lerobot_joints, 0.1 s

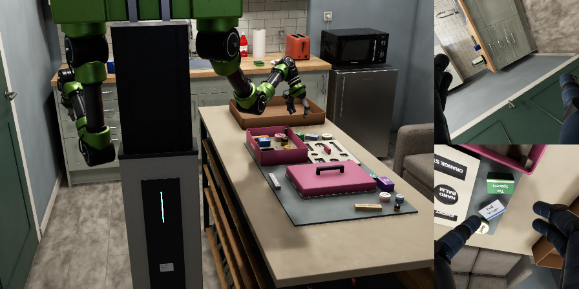R joints 38 37 74 -41 -110 -79, 518 -652 151, 14 -14 -98, 86 51 5, 62, tips 0 -40 145, 12 39 147, -12 39 147. L joints 26 -4 141 0 -108 -48, 499 349 257, 89 -10 -45, -36 45 -81, 126, tips 0 75 145, 12 -74 147, -12 -74 147. Torso joints 705. Base. Camera -1467 -47 827, 92 -10 -38, -11 -99 -2
{"right_j1.pos": 37.9, "right_j2.pos": 37.0, "right_j3.pos": 73.5, "right_j4.pos": -41.3, "right_j5.pos": -110.5, "right_j6.pos": -79.1, "right_grip.pos": 49, "right_thumb_x.pos": 0.0, "right_thumb_y.pos": -40.0, "right_thumb_z.pos": 145.5, "right_index_x.pos": 11.5, "right_index_y.pos": 39.0, "right_index_z.pos": 146.8, "right_middle_x.pos": -11.5, "right_middle_y.pos": 38.8, "right_middle_z.pos": 146.7, "left_j1.pos": 26.2, "left_j2.pos": -4.0, "left_j3.pos": 141.3, "left_j4.pos": 0.4, "left_j5.pos": -107.5, "left_j6.pos": -47.7, "left_grip.pos": 100, "left_thumb_x.pos": 0.0, "left_thumb_y.pos": 75.2, "left_thumb_z.pos": 145.4, "left_index_x.pos": 11.5, "left_index_y.pos": -74.1, "left_index_z.pos": 146.5, "left_middle_x.pos": -11.5, "left_middle_y.pos": -74.1, "left_middle_z.pos": 146.5, "t1.pos": 704.9, "forward.pos": 0.0, "left.pos": 0.0, "turn_left.pos": 0.0}

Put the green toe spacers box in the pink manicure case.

{"right_j1.pos": 37.9, "right_j2.pos": 37.4, "right_j3.pos": 74.2, "right_j4.pos": -41.5, "right_j5.pos": -111.3, "right_j6.pos": -79.9, "right_grip.pos": 49, "right_thumb_x.pos": 0.0, "right_thumb_y.pos": -40.5, "right_thumb_z.pos": 145.5, "right_index_x.pos": 11.5, "right_index_y.pos": 39.3, "right_index_z.pos": 146.9, "right_middle_x.pos": -11.5, "right_middle_y.pos": 38.5, "right_middle_z.pos": 146.7, "left_j1.pos": 26.1, "left_j2.pos": -3.0, "left_j3.pos": 142.0, "left_j4.pos": 0.3, "left_j5.pos": -109.3, "left_j6.pos": -47.6, "left_grip.pos": 100, "left_thumb_x.pos": 0.0, "left_thumb_y.pos": 75.2, "left_thumb_z.pos": 145.4, "left_index_x.pos": 11.5, "left_index_y.pos": -74.1, "left_index_z.pos": 146.5, "left_middle_x.pos": -11.5, "left_middle_y.pos": -74.1, "left_middle_z.pos": 146.5, "t1.pos": 686.5, "forward.pos": 0.1, "left.pos": 0.2, "turn_left.pos": 0.0}
